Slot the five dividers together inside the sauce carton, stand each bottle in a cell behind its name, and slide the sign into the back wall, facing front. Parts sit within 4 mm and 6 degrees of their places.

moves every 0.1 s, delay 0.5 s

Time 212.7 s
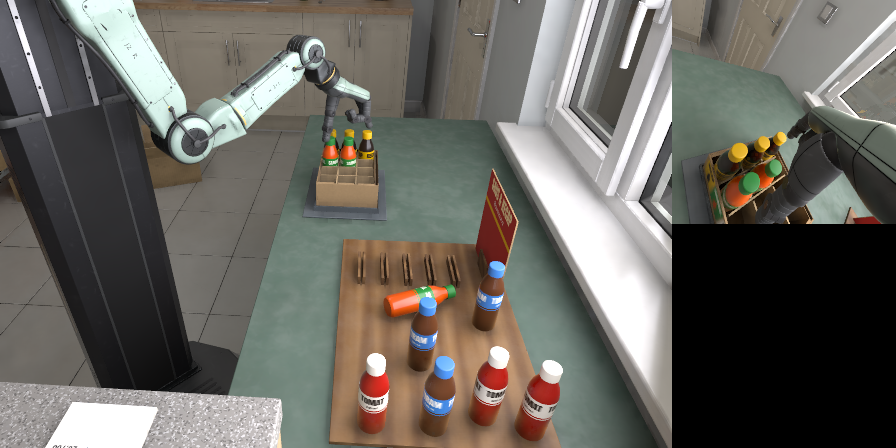C534 R512627553505600503584495554082t520487647i520625648m508552590r487548580e426598475

R517508459499518500500t500511500i500489500
R517508459499518501500t500511500i500489500
R518507459500518501500t500510500i500489500
R518507459500518500500t500509500i500489500
R517508459499518500500t500509500i500495500
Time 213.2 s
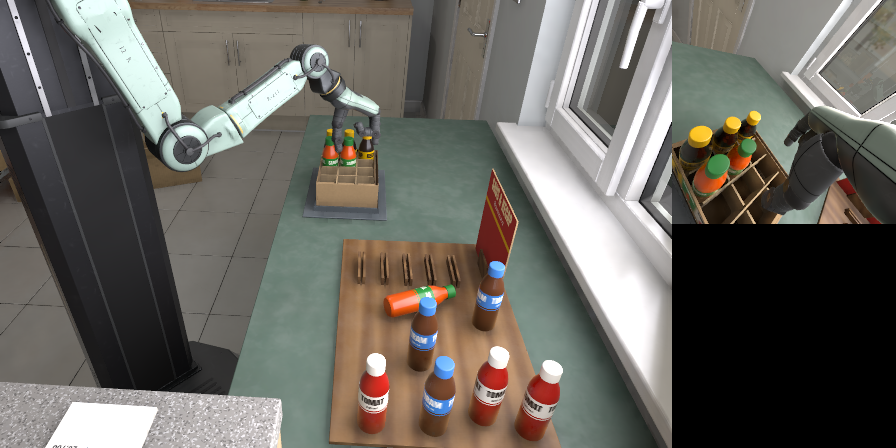C534 R519630536504600503595495532053t520507649i520604650m508552590r487548580e425600470

R517508459499518500500t500499500
R518507459499518500500t500507499i501490498m500500499r500500499
R518508460499518501500t500501500i500497500m500500501r500500501
R518508460499518501500t500504500m500500501r500500501
R518507459499518500500t500509499i500493499m500500499r500500499
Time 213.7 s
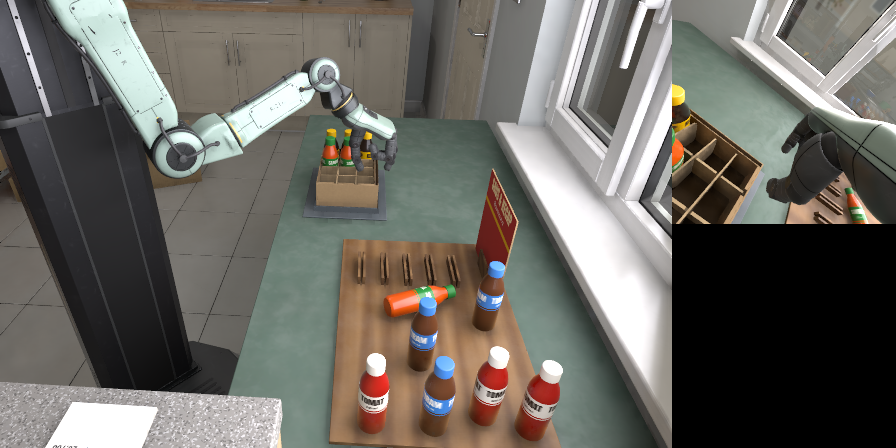C534 R528634513504600502600497498028t520522649i520587650m508552589r487548580e424601465

R517507459499518500500t500501500i500501500m500501500r500500499
R517507459500518500500
R518507459500518500500i499505501m500500501r500500501
R517508459499518500500i499502500
R518507459499518500500
